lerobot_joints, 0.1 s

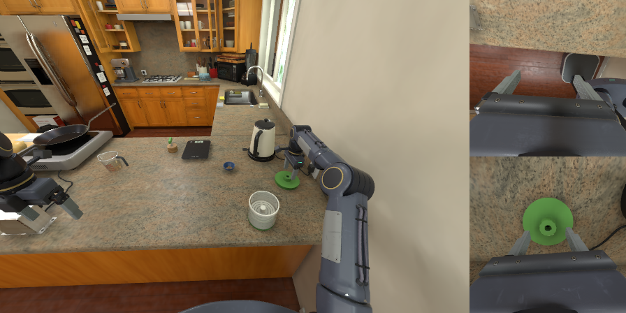R joints 6 54 7 40 -25 86 -98, 645 -301 983, 0 0 -100, 99 12 0, 72. L joints 23 -1 -8 81 -17 89 -33, 322 484 1142, 0 0 -100, 0 -100 0, 110. Torso joints 501. Base. Head -2 37. Camera 60 -2 1529, 80 -3 -60, -3 -100 0
{"right_j1.pos": 6.4, "right_j2.pos": 53.8, "right_j3.pos": 6.7, "right_j4.pos": 39.8, "right_j5.pos": -25.2, "right_j6.pos": 86.1, "right_j7.pos": -98.0, "right_grip.pos": 66, "left_j1.pos": 22.9, "left_j2.pos": -0.6, "left_j3.pos": -8.4, "left_j4.pos": 80.6, "left_j5.pos": -17.1, "left_j6.pos": 89.3, "left_j7.pos": -32.7, "left_grip.pos": 100, "t1.pos": 501.3, "forward.pos": 0.0, "left.pos": 0.0, "turn_left.pos": 0.0, "pan.pos": -1.8, "tilt.pos": 36.9}

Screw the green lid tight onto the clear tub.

{"right_j1.pos": 6.2, "right_j2.pos": 54.1, "right_j3.pos": 6.6, "right_j4.pos": 39.4, "right_j5.pos": -25.4, "right_j6.pos": 86.4, "right_j7.pos": -97.8, "right_grip.pos": 66, "left_j1.pos": 22.9, "left_j2.pos": -0.6, "left_j3.pos": -8.4, "left_j4.pos": 80.6, "left_j5.pos": -17.1, "left_j6.pos": 89.3, "left_j7.pos": -32.7, "left_grip.pos": 100, "t1.pos": 501.3, "forward.pos": 0.0, "left.pos": 0.0, "turn_left.pos": 0.0, "pan.pos": -1.8, "tilt.pos": 36.9}
